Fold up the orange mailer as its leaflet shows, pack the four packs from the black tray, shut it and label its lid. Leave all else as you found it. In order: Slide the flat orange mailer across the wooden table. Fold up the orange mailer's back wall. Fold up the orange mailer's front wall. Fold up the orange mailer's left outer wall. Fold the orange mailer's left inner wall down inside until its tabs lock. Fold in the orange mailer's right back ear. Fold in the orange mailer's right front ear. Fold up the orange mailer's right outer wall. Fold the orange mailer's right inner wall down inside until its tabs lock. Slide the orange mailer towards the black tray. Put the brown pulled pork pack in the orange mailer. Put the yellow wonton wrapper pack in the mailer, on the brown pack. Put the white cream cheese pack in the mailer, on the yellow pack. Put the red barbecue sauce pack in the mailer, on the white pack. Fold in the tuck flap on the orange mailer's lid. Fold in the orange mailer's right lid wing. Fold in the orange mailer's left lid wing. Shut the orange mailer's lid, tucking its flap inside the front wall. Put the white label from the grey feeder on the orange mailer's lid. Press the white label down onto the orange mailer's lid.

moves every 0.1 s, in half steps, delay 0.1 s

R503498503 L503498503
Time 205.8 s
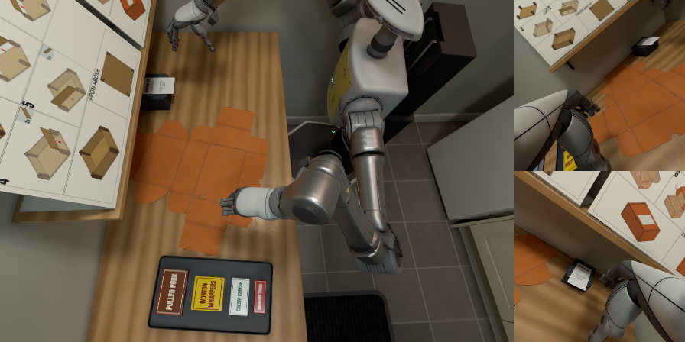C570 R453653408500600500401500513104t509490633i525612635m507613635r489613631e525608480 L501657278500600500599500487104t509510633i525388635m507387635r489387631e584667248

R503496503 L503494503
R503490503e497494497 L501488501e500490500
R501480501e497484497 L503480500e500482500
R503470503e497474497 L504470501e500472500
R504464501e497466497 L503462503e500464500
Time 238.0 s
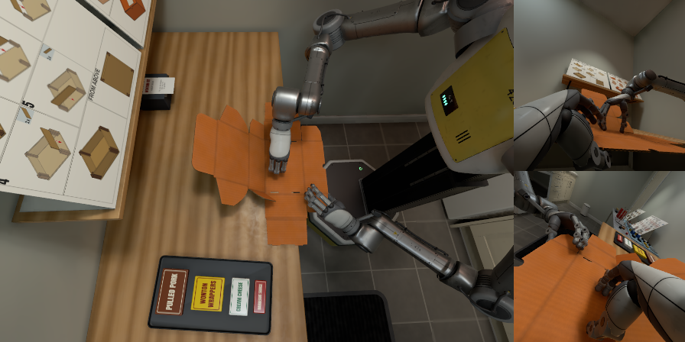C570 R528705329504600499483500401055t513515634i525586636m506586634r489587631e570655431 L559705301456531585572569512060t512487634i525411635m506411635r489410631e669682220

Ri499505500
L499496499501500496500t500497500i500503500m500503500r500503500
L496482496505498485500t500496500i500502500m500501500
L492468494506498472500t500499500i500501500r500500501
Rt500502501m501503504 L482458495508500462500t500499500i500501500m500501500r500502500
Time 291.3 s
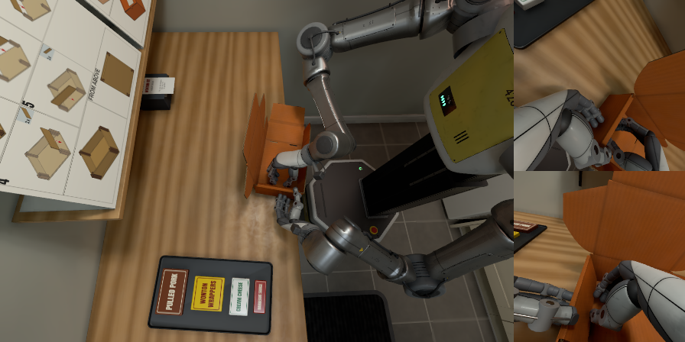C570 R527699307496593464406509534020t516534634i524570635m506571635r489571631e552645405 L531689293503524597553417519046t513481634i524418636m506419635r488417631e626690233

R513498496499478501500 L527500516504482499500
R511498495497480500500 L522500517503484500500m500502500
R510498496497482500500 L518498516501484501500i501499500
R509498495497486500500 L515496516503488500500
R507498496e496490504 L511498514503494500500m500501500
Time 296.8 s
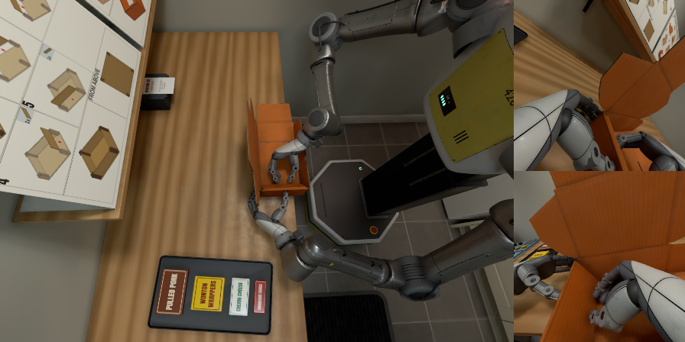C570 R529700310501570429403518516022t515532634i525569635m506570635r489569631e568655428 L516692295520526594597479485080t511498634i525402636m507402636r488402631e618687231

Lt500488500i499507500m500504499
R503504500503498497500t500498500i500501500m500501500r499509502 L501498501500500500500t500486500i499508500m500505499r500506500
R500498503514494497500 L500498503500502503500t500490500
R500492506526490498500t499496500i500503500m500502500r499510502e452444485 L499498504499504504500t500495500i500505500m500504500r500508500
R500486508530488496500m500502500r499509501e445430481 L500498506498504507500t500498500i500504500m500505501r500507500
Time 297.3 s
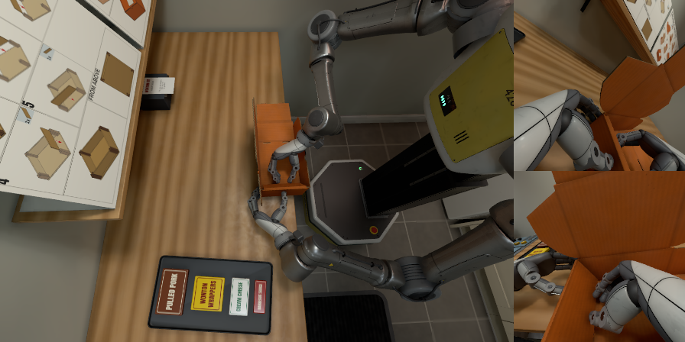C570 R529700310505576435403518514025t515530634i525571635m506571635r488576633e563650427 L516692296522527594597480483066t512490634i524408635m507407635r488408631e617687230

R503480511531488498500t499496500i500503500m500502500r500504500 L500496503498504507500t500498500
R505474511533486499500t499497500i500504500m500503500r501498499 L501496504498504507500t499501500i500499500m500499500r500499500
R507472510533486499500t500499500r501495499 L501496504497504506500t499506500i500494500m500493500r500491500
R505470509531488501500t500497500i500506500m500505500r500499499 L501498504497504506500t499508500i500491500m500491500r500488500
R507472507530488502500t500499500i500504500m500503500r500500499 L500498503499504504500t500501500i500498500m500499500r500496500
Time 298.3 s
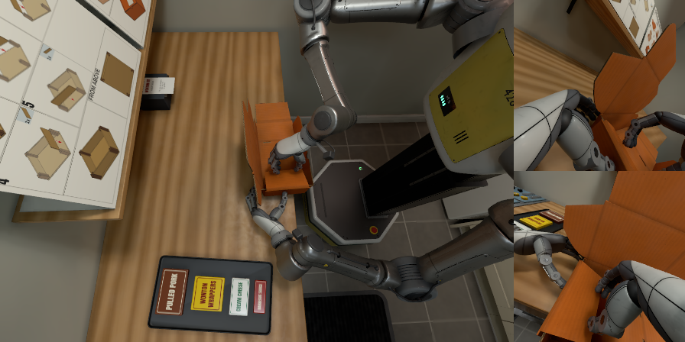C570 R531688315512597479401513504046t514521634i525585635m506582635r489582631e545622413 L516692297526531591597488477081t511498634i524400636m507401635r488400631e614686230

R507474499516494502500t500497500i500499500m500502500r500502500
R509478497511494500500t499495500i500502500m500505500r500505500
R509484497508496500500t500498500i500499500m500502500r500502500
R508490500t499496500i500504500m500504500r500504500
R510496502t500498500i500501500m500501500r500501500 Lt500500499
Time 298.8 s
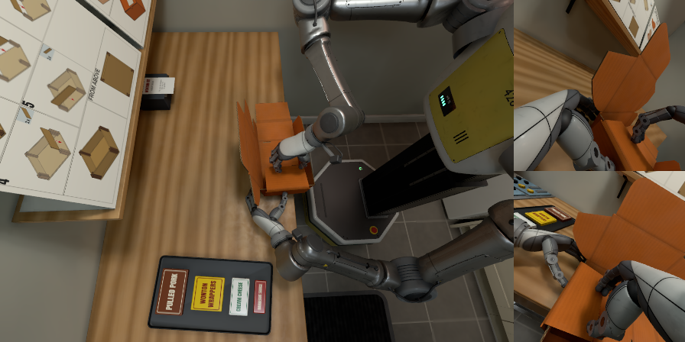C570 R533684315512599488401512501055t513516634i525586635m506586635r488587631e543617408 L516692296526531591596488477081t511498634i524400636m507401635r488400631e614686230

R510498502501500501500t499495500i500504500m500504500r500504500
R510498502t500498500i500501500m500502500r500502500
R511496500501498501500t499496500i500505500m500504500r500504500
R511498500t500499500i500502500m500502500r500502500
R511498500t499496500i500504500m500504500r500504500
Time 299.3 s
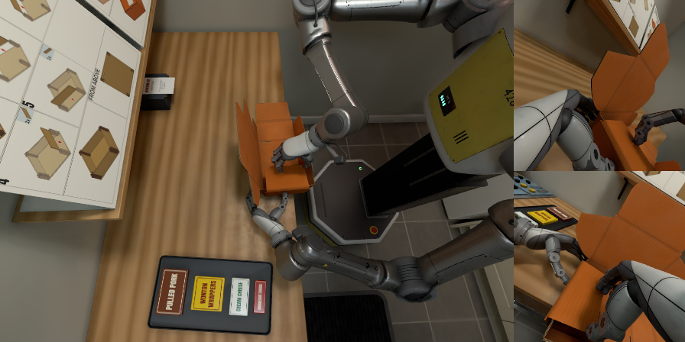C570 R535683315511599489401511500065t512511634i525592635m507591635r488592631e543617408 L516692297526531591597488477082t511498633i524400636m507401635r488400631e614686230

R510498502499500501500t500498500i500501500m500502500r500502500
R510498502t499495500i500504500m500505500r500504500 Lt500500501
R510498502t499493500i500507500m500507500r500507500
Rt499492500i500509500m500510500r500509500
Rm500509500 Lt500499500
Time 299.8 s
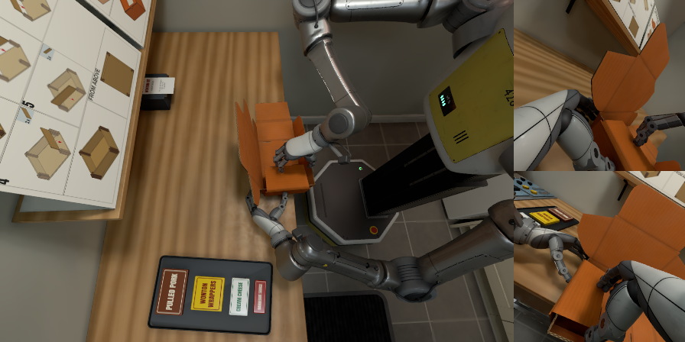C570 R537683315510599489401510500081t511503634i525600635m507600635r488601632e543617407 L516692297526531591597488477082t511498634i524400636m507401635r488400631e614686230

Rm500506500
L503498503
Rt500497500i500503500m500505500r500503500
R504500501499500501500
R507500502t499497499i500503500m500505499r500503500e499494499
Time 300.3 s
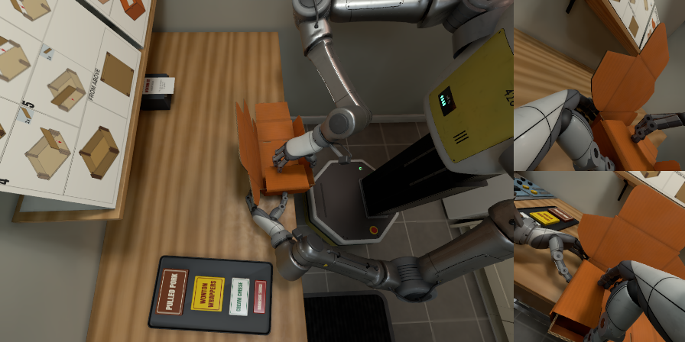C570 R537683314510599489400510500093t510498634i525605635m507608635r488605632e543618407 L516692297526531591596488477081t511498634i524400636m507401635r488400631e614686230

R508498503500500503500t499497499i500503500m500504499r500503500e499496499
R508498503t499496500i500503500m500503500r500503500
R507500502499500501500t499496500i500503500m500501500r500504500
R507502502497500503500i500502500m500499501
R506504503494500503500t500499500
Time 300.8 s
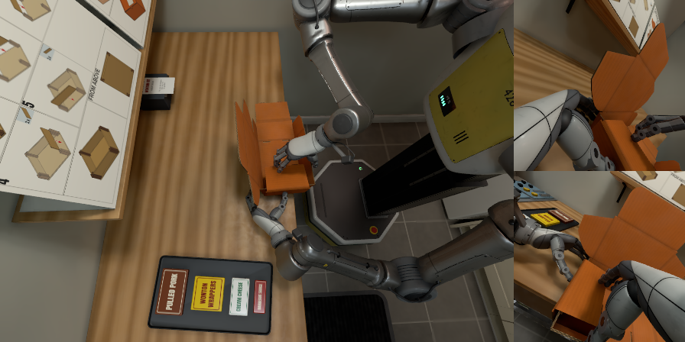C570 R538683315507599488400508500103t509492634i525610635m507612635r488611632e543618407 L516692297526531591596488477081t511498634i524400636m507401635r488400631e614686230

R506512503491500503500m500498501
R504524504486500505500m500497500
R504536504481500507500
R504538501479500504500
R504540496482500501500m500497501e521542524
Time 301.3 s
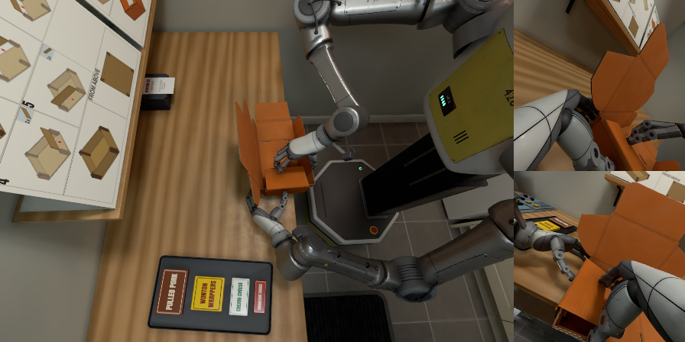C570 R538688315502597475400502500104t509490633i525610635m506612634r488611632e547627414 L516692297526532591597488477081t511498634i524400636m507401635r488400631e614686230

R502544487486500497500m500497502
R499550482490498493500t500503501m500496503
R498548480493498490500t501504501
R499546482m500493504 L501502501
R496546484t501505501i500497501 L507500502i501502500
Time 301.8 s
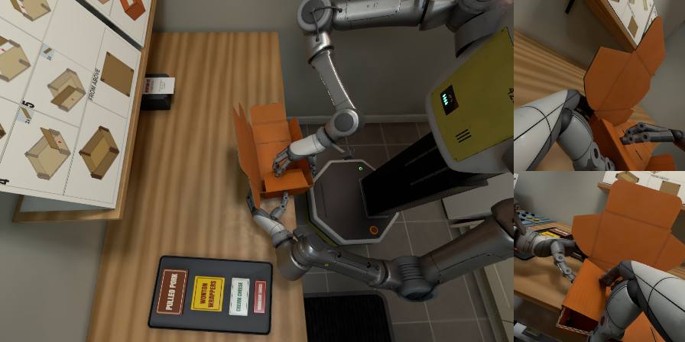C570 R538691312495594466400496502104t509490633i525612635m506613633r488611632e550633415 L516692297526532591596488476082t511498634i524399635m507401635r488400631e614685230

R493546484m500493504 L511502503
R492548483t501506502m500493505 L513502502
R490548484 L514502503i501507501
R490548484t501509503m501495505 L513502504t500497500i500507501m500502500r500502500
R497502497500500500500t502514504i501499501m501494505r500499500 L496502496500500500500t500493500i500510502m500504500r500504500
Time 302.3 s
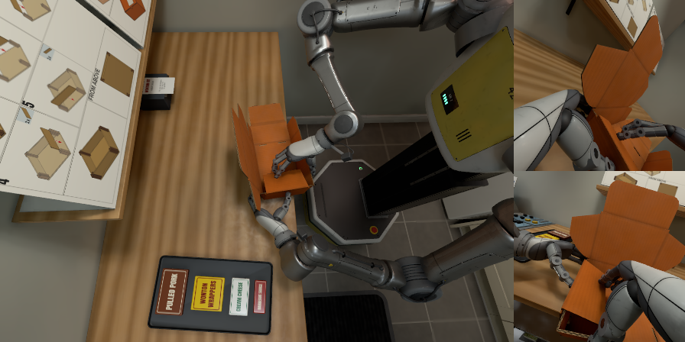C570 R536691312494594465400494503104t508483630i524609636m506609634r488611632e550634414 L519692296525532591597488478088t511497634i525391634m507395635r488400631e617686230

Rt502518505 Lt500488500i500514502m500507500r500502500
Rt502515504i500499500 Lt500487500i500511501m500506500r500502500
Rt501508502m500499500 Lt500488500i499510501m500506500r500502500
Rt501504501i500505498m500502498 Lt500490499i499511500m500506500
Rt500499500i500508498m500508497r500501500 L507496504t500492499m500506500
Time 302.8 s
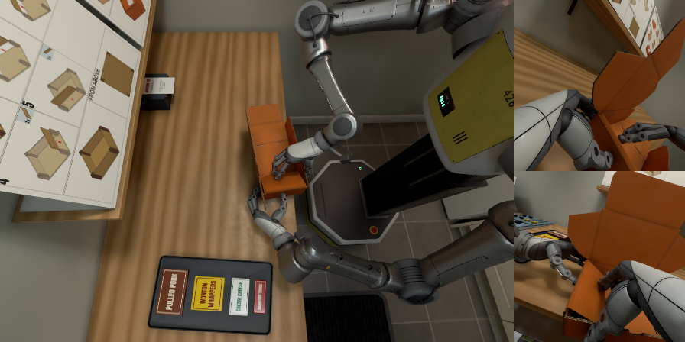C570 R536692311493594465400494503088t510500636i525605637m507605638r488610632e550635414 L517692295525532591597488477063t513485634i524406636m507405635r488404631e616686229

Rt499501500i500503499m500506498r500497500 Lt500497500i500506500r500501500
Rt499508501i500497501m499501499 Lt500498500i500505500m500504500
Rt499512502i500494502m499497500 Lt499500500
R500500500506494494500t499508501i500497501
R499500501513488488500t498502500i501500500 Lt500501500i500502500
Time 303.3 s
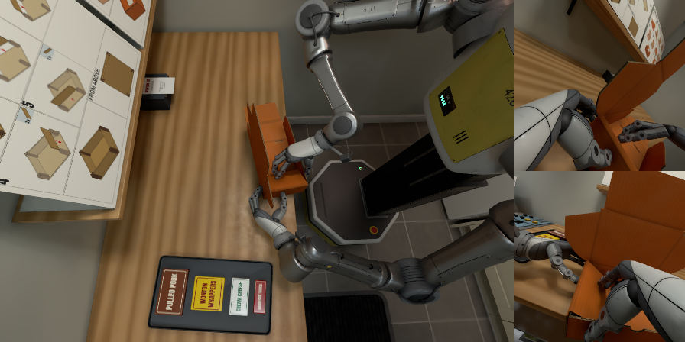C570 R536692311495594467400496501083t511507637i524604637m506608636r488607632e550634414 L518692296525532591597488477058t513484634i524410635m507410635r488405631e616686229

R497504500513488485500t498497499i500502500m500501500e483460491
R499508501510492485500t498495498i500503499
R500510500509494486500t498495499i500504499m500502500
R503510500504496490500t499496498m500501499r500498500 Li501501500
R503508500502498493500t499497499 Lt500501500
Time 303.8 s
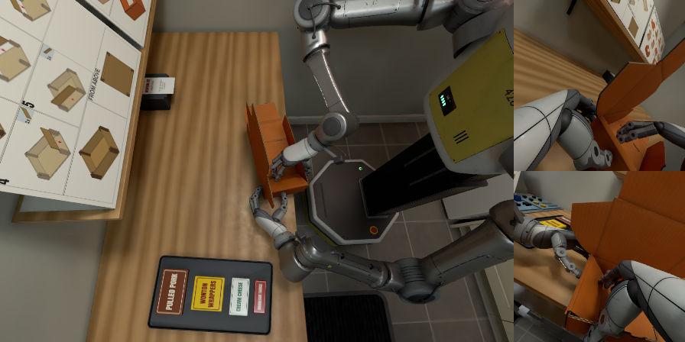C570 R536694311509596475401508494093t510499635i525608636m506609636r488607632e547627412 L518692296525532591597488477058t513485634i524410636m507411635r488405631e616686229

Rt499498499
hold
R503500500t500499500i500501500
Rm500501500
hold
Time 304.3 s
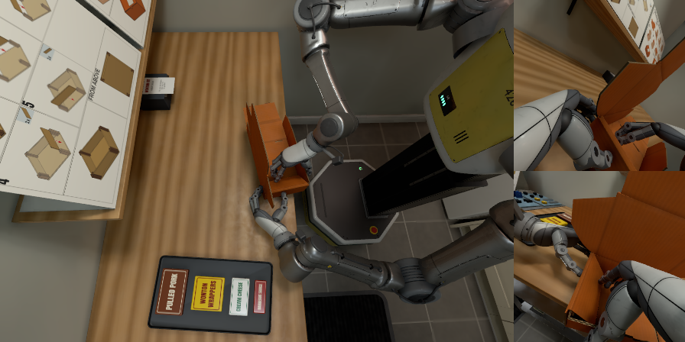C570 R536695311511596475401509494098t510495634i524609636m506610635r488606632e547628412 L518692295525532591597488477059t513486634i525410636m507411635r488405631e617686229

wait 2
Rt500500499
L504498504
L506496506
hold
Rt500500501
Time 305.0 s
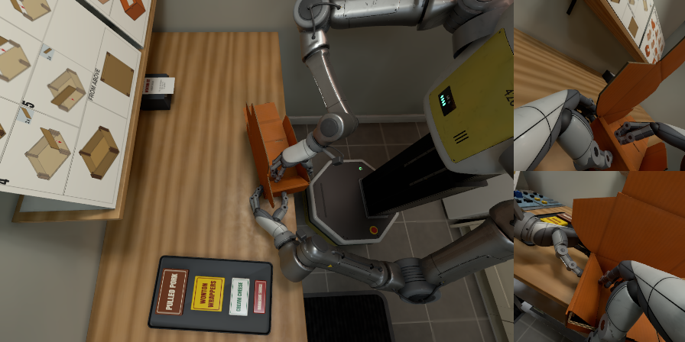C570 R536695311511596475401509494098t510495633i524608636m506610635r488606632e547628412 L518692296525532591597488477060t513486634i525410636m507411635r488405631e617686229

hold
hold
R500500500500502500500
R500500497500504500500
hold
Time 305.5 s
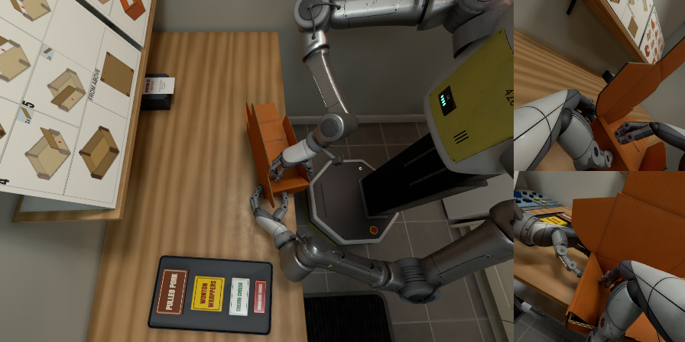C570 R536695311511596475401510495100t509493634i524608636m506610635r488606632e547628412 L518692296525532591597488477060t513486634i525410636m507411635r488405631e617686229

hold
hold
R500500500
R496500499
R494500497
R496500496
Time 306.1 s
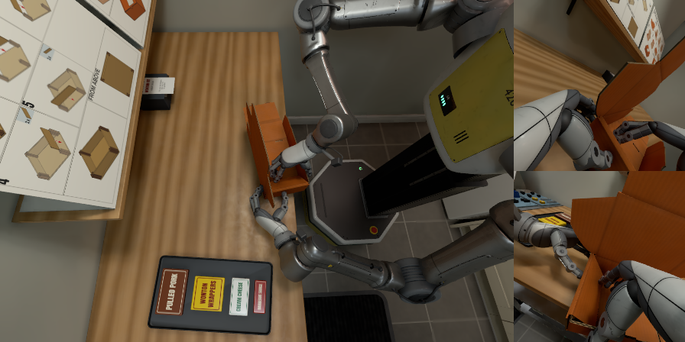C570 R535695310510596475401510495100t509493634i524608636m506610635r488606632e547628411 L518692296525532591597488477060t513486634i525410636m507411635r488405631e617686229

hold
R500500500
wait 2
R503500500
R503500497
R504502493
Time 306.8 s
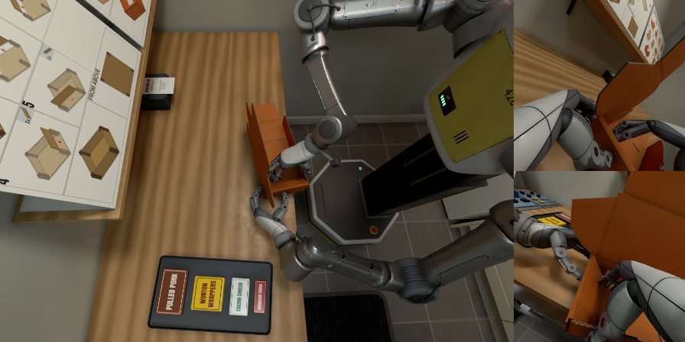C570 R535695310510596475401510495100t509493634i524608636m506610635r488606632e547628411 L518692296525532591597488477060t513486634i525410635m507411635r488405631e617686229

R504502490
R504502490
R504502490 L501498504
R504500490
R503500489 L501498507
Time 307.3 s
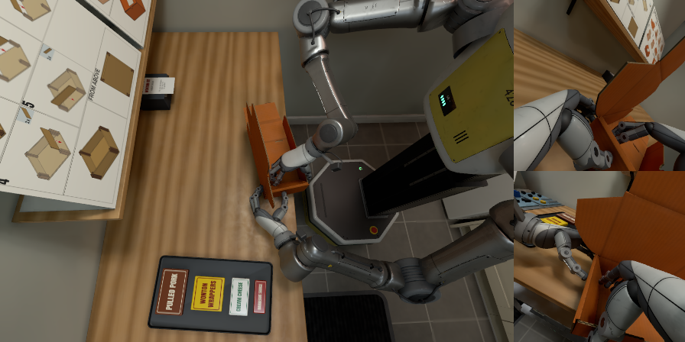C570 R535696307510596475401510496100t509493634i524608636m506610635r488606632e546629408 L518692296525532591597488477060t513486634i525410635m507411635r488405631e617686229

R504500487
R504498487e496496484 L503498509
R506498489 L503498509
R504498490 L503498509
R504498490 L501500507
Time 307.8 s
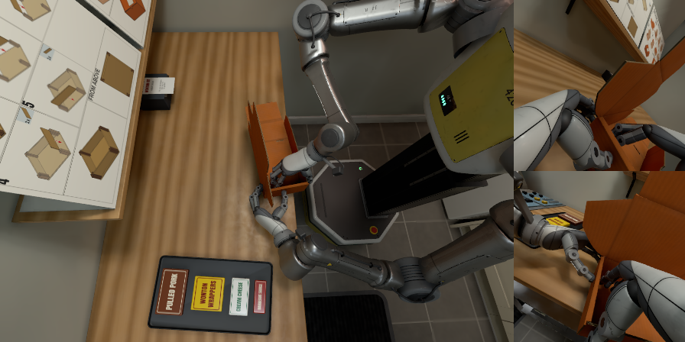C570 R536696304510596475401510496100t509493634i523609636m506610635r488606632e546629405 L518692297525532591597488477060t512487634i525410635m507411635r488405631e616686230

R503496492 L501500507
R502496493
Lm500499500
hold
hold
hold
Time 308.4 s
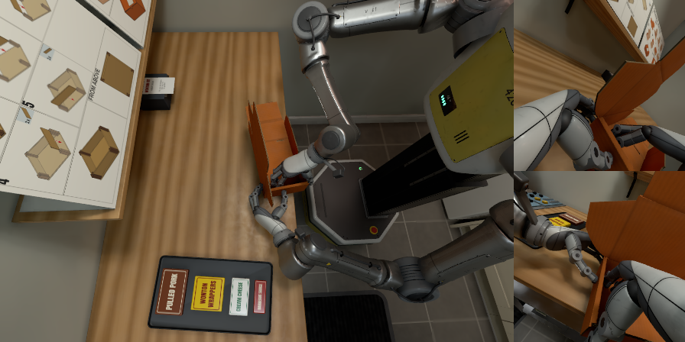C570 R536696303511596475401510496100t509493634i522609636m506610635r488606632e546630404 L517692297526532591597488477061t512488634i525411635m507410635r488405631e616686230

L503498509
R503496494 L503498511
R503498492 L503500511
R502498493500498497500 L503500511t498509500i500490500m500490500r500495500
R503500494502498493500
R501500496502498490500 L504502510t500500501i499500500m500501500r500504500
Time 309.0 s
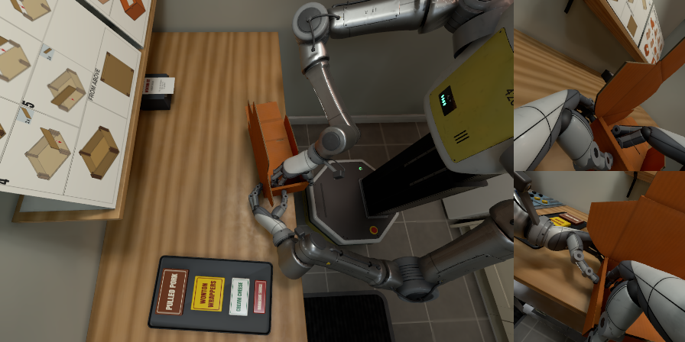C570 R536696302512596476401511497101t509493633i521609636m506610635r488606632e545630403 L517692298526532591597488476073t511494634i525405636m507404635r488402631e615686231

R503502497502498490500 Lt500497500i500502500m500502500r500503500
R503502497500498492500 L503502506t500500501i500498500m500498500r500498500
Lt500502500i500494500m500495500r500495500
Li500496500
R501498501500500500500 L501498501500500500500
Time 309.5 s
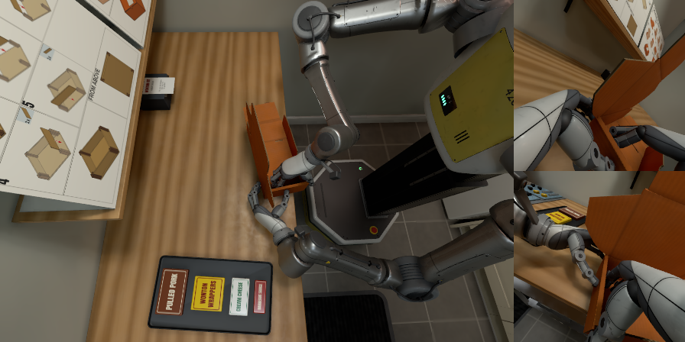C570 R537696302517596477401517497102t509492633i522610635m506610635r488606632e545629403 L517692298526532591597488477081t511498634i525401636m507401635r488401631e615686231

hold
hold
hold
hold
hold
R503500497500496497500 L503500506500498500500
